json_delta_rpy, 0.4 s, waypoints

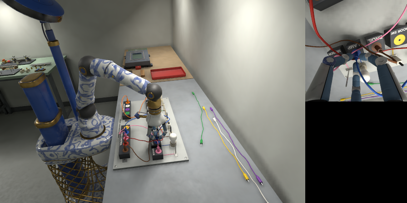R 452 -254 84, -1 0 -100, 76 65 -1, 19, tips 0 -18 147, 15 8 146, -15 9 146. Base. Camera 412 -934 702, 4 85 -52, 99 -9 -7

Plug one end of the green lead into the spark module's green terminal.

{"arm": {"position": {"x": 30.8, "y": 7.1, "z": 70.0}, "rotation": {"roll": -7.6, "pitch": 3.8, "yaw": 6.5}, "grip": 0.18, "thumb": {"thumb_x": 0.0, "thumb_y": -3.5, "thumb_z": -0.1}, "index": {"index_x": 3.5, "index_y": 2.4, "index_z": 0.1}, "middle": {"middle_x": -3.1, "middle_y": 1.8, "middle_z": 0.6}}, "base": {"forward": -0.3, "left": -0.1, "turn_left": 0.0}}
